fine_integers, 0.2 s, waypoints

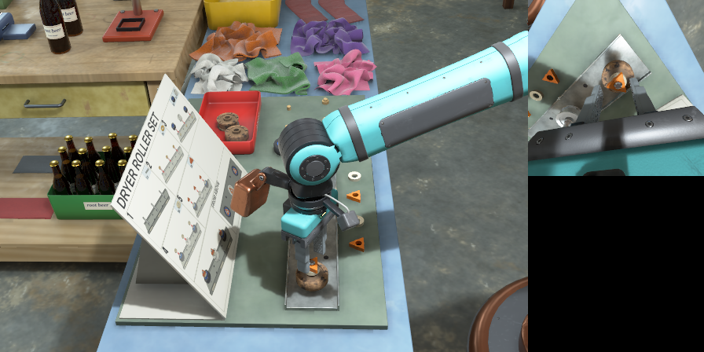R 620 243 93, 0 0 -100, 34 94 0, 43. Camera 453 1031 882, 23 -76 -60, -97 -24 -7
62049,24340,9254,-5482,-30934,-41,4327

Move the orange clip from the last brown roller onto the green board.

62014,24358,8516,-5479,-30936,-46,4327
